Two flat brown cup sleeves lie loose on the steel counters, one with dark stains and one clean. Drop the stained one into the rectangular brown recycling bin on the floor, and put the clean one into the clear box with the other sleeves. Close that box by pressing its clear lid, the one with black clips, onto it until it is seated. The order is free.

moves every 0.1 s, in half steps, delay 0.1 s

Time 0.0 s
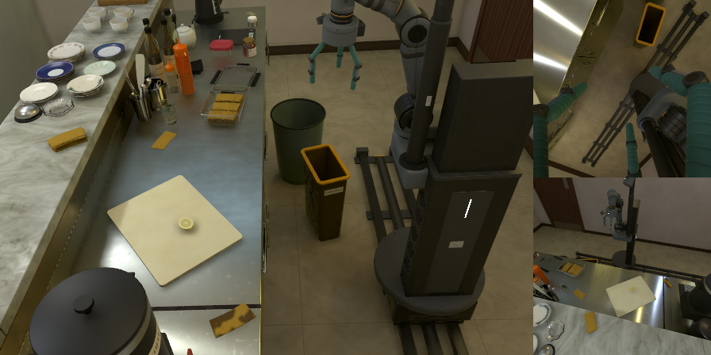C542 R545687569496600508527493596128e599644563

hold
E509497
E531489
E562478
E594466
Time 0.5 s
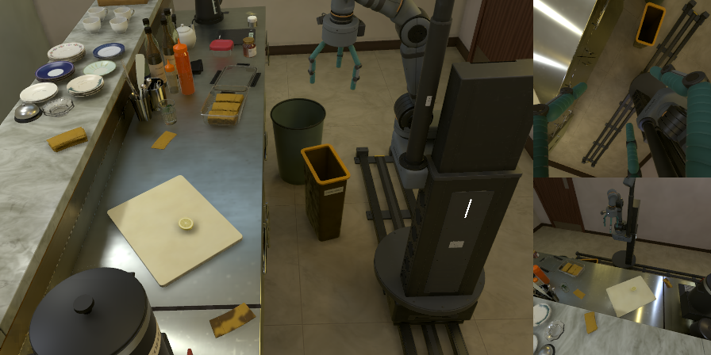C542 R545687569496600508527493596128e599644563

E621457
E637451
E642449
E634452
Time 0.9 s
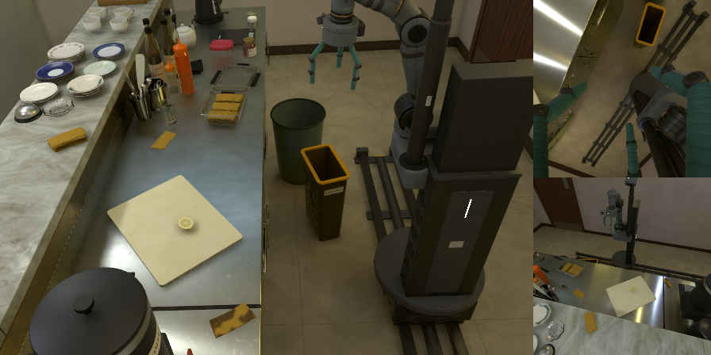C542 R545687569496600508527493596128e599644563

E614459
E584470
E549483
hold
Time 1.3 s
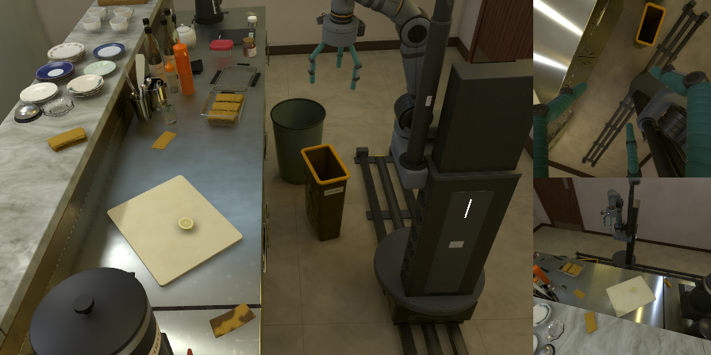C542 R545687569496600508527493596128e599644563

hold
hold
hold
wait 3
B496500505
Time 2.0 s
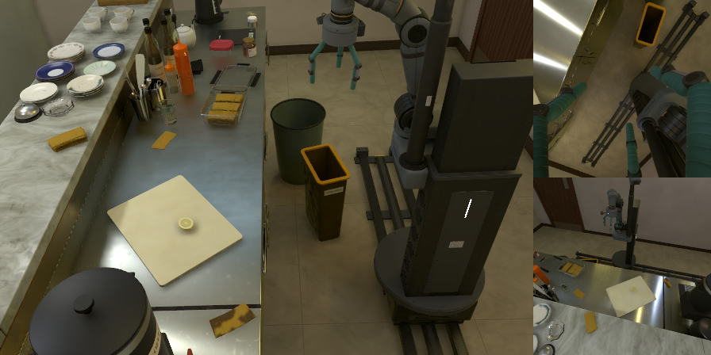C542 R545687569496600508527493596128e599644563

B490500513
B484500522
B478501530
B472501537
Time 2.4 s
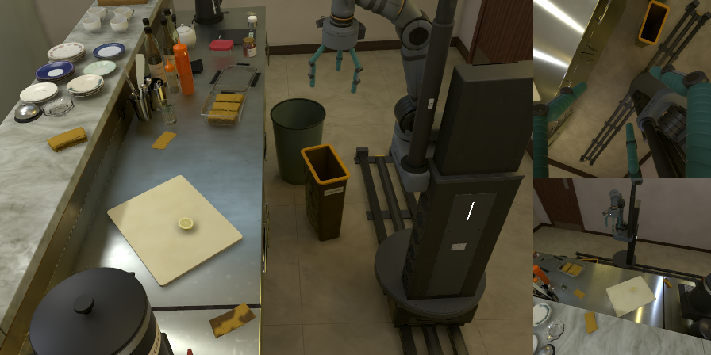C542 R544687559496600508522493597128e598644553

B467502545
B462504552
B458505558
B455508564
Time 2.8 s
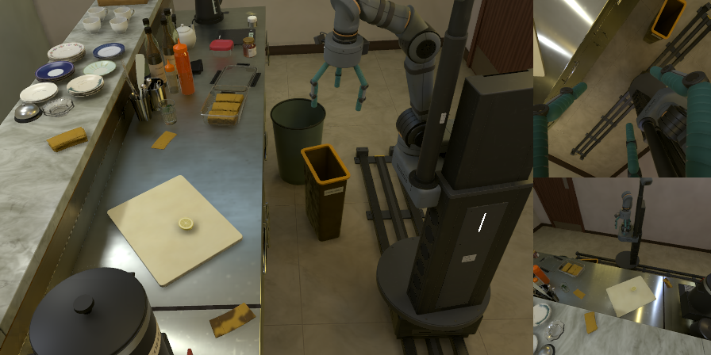C542 R543687528495600507508493599128e597644529

B452511569
B451514572
B451517576
B452519578
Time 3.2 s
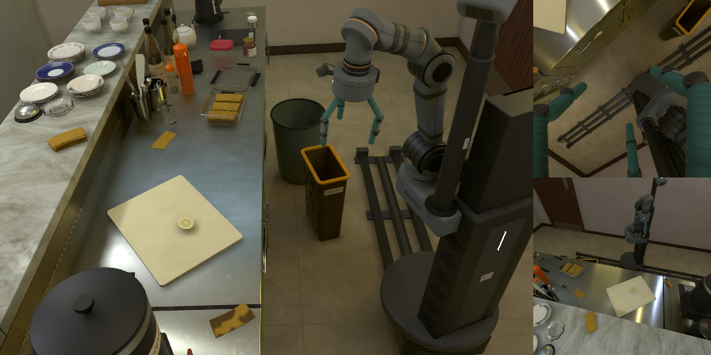C542 R546687483493600506487493599128e598644495

B454522580
B457525580
B460526580
B464526579
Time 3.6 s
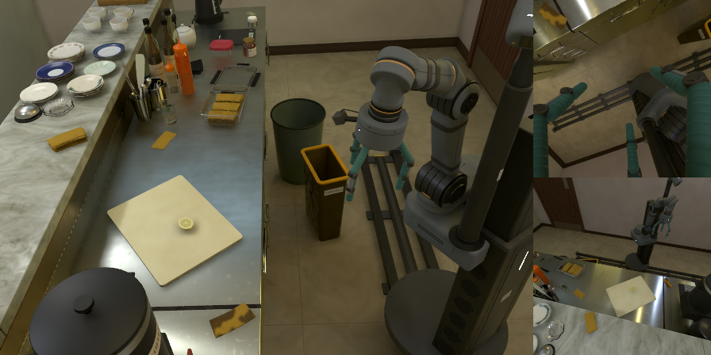C542 R555687436492600504463493592128e601644460

B468526578
B473526575
B478525570
B481522566
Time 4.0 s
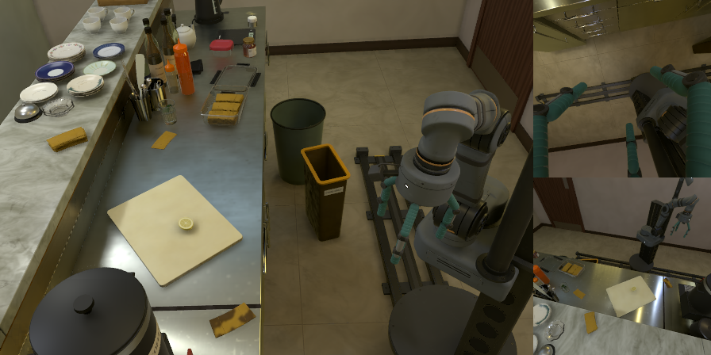C542 R569687398491600503442493581128e607644433

B484520561
B488517555
B491515548
B494512541
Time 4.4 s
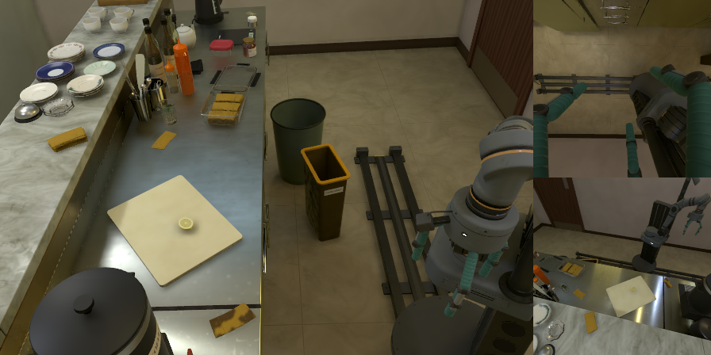C542 R583687374491600501428493569128e614644416

B495509533
B497507525
B498505517
B499502508
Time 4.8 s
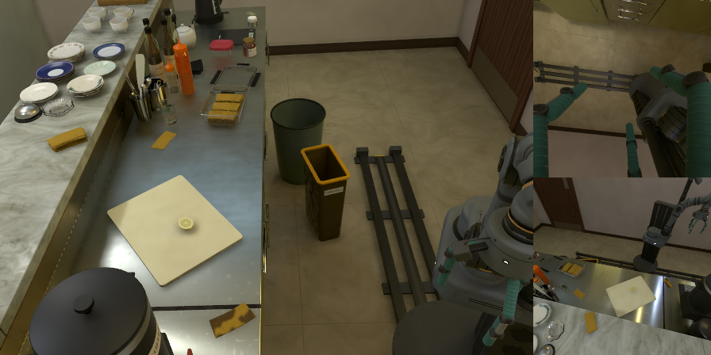C542 R591687363491600500422493562128e617644410

hold
hold
hold
hold
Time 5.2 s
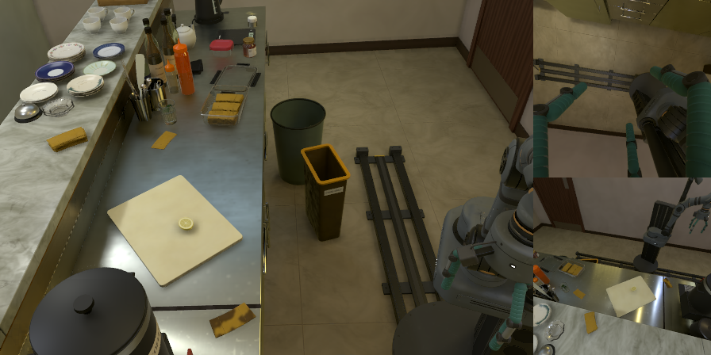C542 R591687363491600499422493562128e617644410

hold
hold
E493501
E476504
E450509
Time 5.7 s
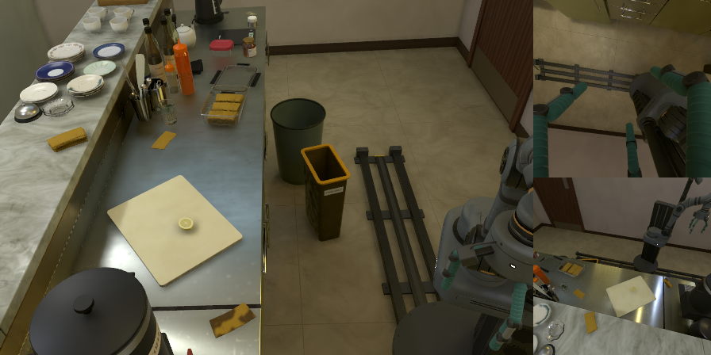C542 R591687363491600499422493562128e617644410

E421515
E394521
E370525
E351529
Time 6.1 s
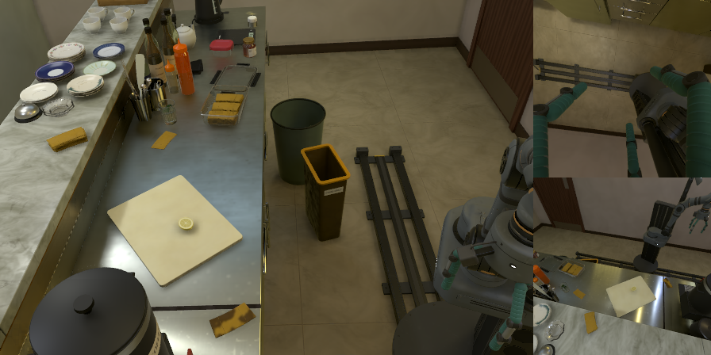C542 R591687363491600499422493562128e617644410

E340531
E334532
E336531
E344530
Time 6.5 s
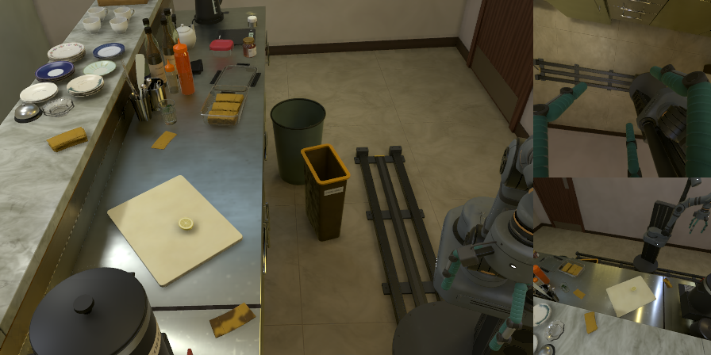C542 R591687363491600499422493562128e617644410

E359527
E380523
E407518
E437512
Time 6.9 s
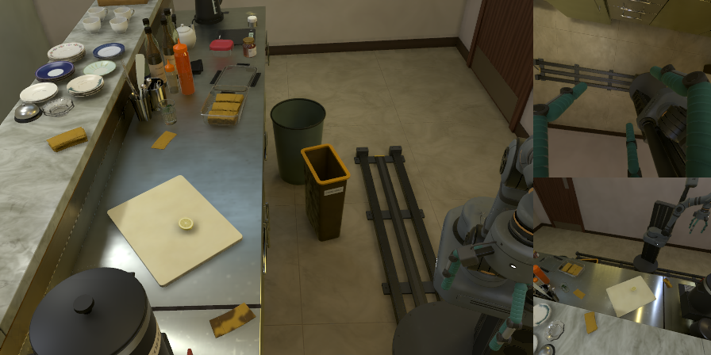C542 R591687363491600499422493562128e617644410

hold
hold
hold
hold
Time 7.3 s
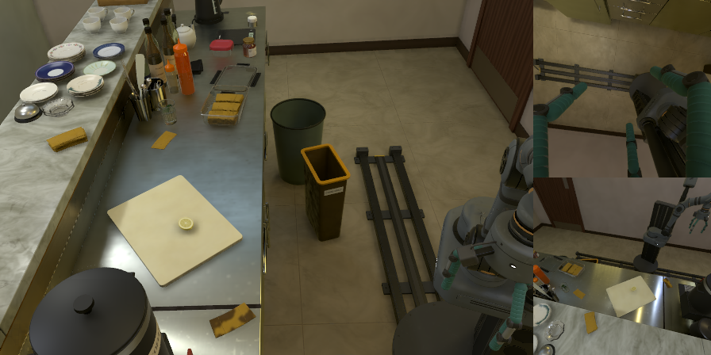C542 R591687363491600499422493562128e617644410

hold
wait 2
R496504499500494498460
R491508497500486498460
R483516497501476496460
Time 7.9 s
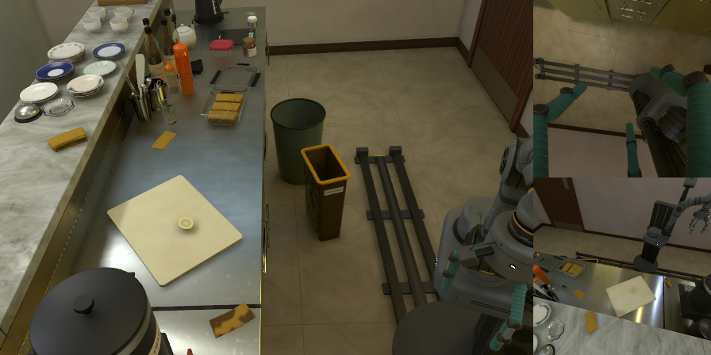C542 R590687363492600499419494559126e616644410

R477524496499468492462
R470530493496458490500
R466532491494452491500
R464534488490450491500
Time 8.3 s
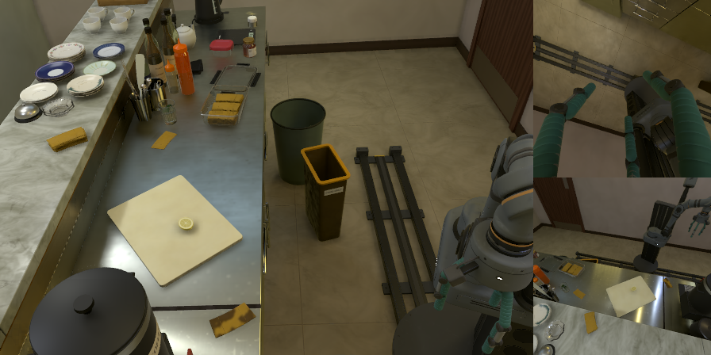C542 R585693361499600497406500534093e610644411

R461536486487452492500
R459534485483454493500
R455532483477454496500
R448530480473456498500
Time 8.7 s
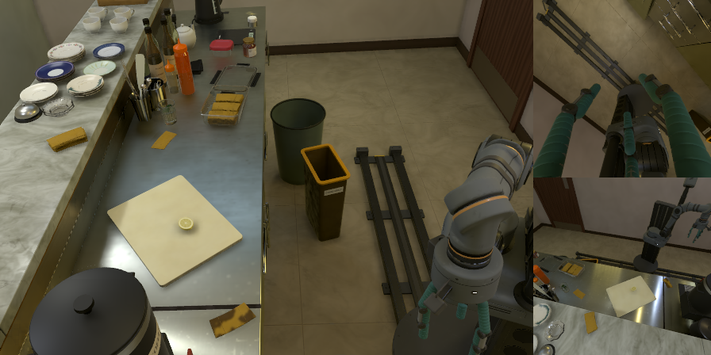C542 R576701358508599487400508497085e603645414

R444528481470458501500
R436528480467462508500
R426526482464466512500
R416520486463470518500
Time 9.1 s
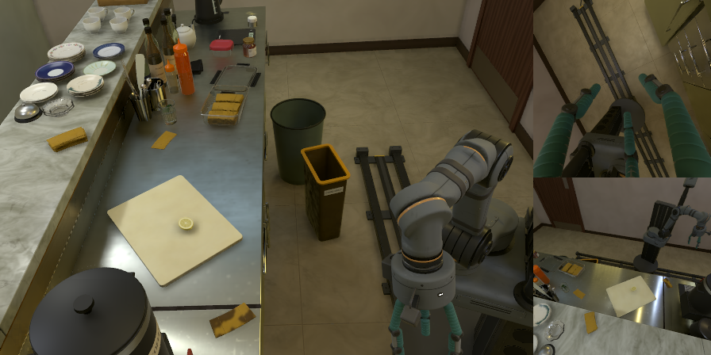C542 R563708354513594468406501465085e594645419

R405518491461476523500
R401514500464484526500
R396512511469490532500
R396510521473496533500
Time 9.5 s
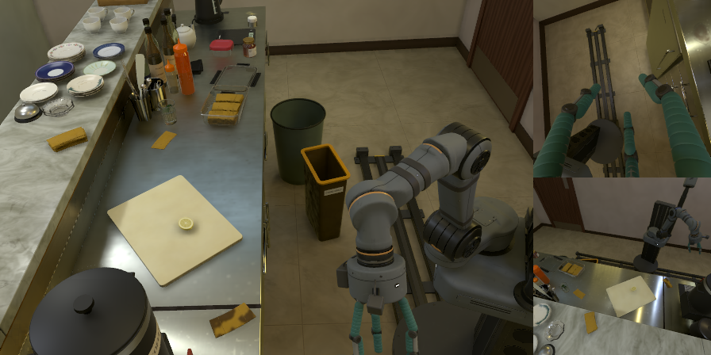C542 R542712353505584446415474453085e588645427

R396510532477500534500
R398510543484504535500
R401510551489508534500
R405510560493512532500
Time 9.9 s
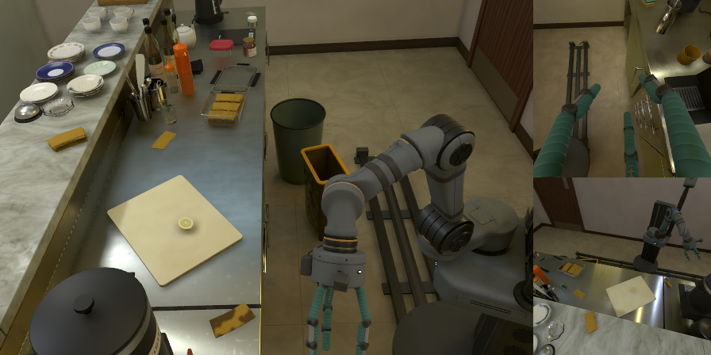C542 R520714360485574434426448459085e583646434

R408512568497514531500
R415514575503514530500
R422516582505516528500
R429518587508516523500
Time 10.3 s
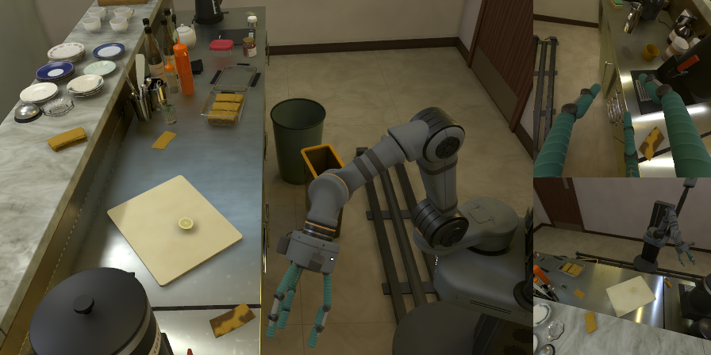C542 R500717376463567436436431466085e580646440

R434522592510518523500
R443524597513518520500e496500515
R451526597515518516500e496500511
R457530584514516514500
